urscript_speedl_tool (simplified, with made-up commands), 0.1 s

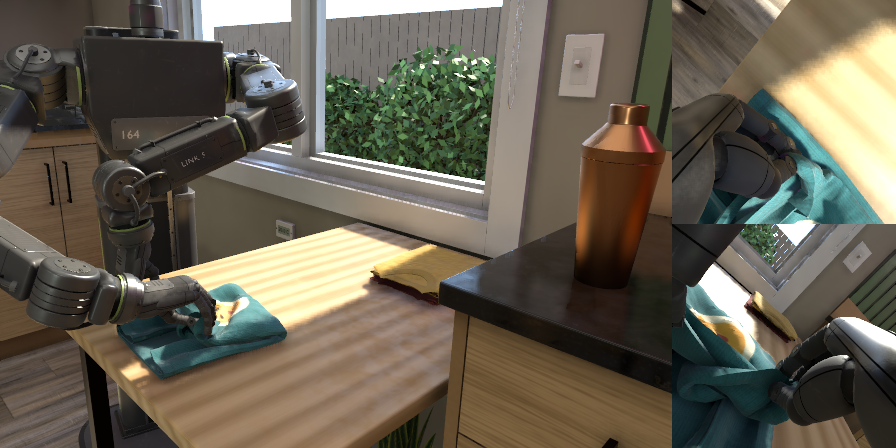R -194 366 707, 41 86 32, 67 -52 53, 0, tips 15 41 101, 18 51 107, 3 46 105, -11 40 102, -23 41 92. L -278 366 802, 54 72 44, 57 -69 45, 0, tips 16 -43 101, 20 -49 106, 6 -45 105, -11 -40 102, -23 -41 92. Base. Camera 421, 1 28 96, 100 -2 0

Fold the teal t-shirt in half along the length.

right: speedl(in_tool([-0.003, -0.026, 0.026, -0.04, 0.00, -0.01]), a=5)
right: rq_move(255)
right: set_thumb([0.000, 0.000, 0.000])
right: set_index([0.000, 0.000, 0.000])
right: set_middle([0.000, 0.000, 0.000])
right: set_ring([0.000, 0.000, 0.000])
right: set_little([0.000, 0.000, 0.000])
left: speedl(in_tool([0.005, -0.027, 0.014, -0.03, 0.04, 0.00]), a=5)
left: rq_move(255)
left: set_thumb([0.000, 0.000, 0.000])
left: set_index([0.000, 0.000, 0.000])
left: set_middle([0.000, 0.000, 0.000])
left: set_ring([0.000, 0.000, 0.000])
left: set_little([0.000, 0.000, 0.000])
set_base([0.000, 0.000, 0.00])
